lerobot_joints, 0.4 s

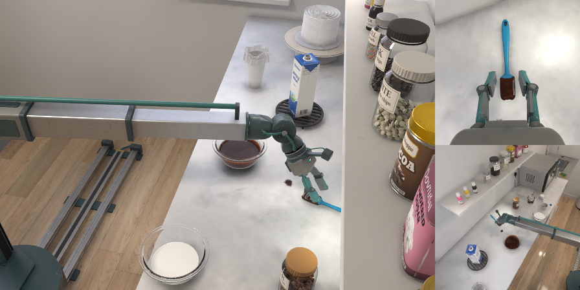R joints -10 89 266 298 -20 -58 35, 1187 132 45, 57 -20 -80, -33 -94 0, 45. Torso joints 660. Camera 1086 -804 986, -16 74 -65, 98 22 0
{"j1.pos": -10.0, "j2.pos": 89.3, "j3.pos": 266.0, "j4.pos": 297.6, "j5.pos": -20.3, "j6.pos": -57.6, "j7.pos": 35.3, "grip.pos": 46, "t1.pos": 659.7}

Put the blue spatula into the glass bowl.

{"j1.pos": -9.6, "j2.pos": 88.3, "j3.pos": 276.0, "j4.pos": 299.3, "j5.pos": -20.4, "j6.pos": -56.6, "j7.pos": 35.3, "grip.pos": 46, "t1.pos": 659.7}
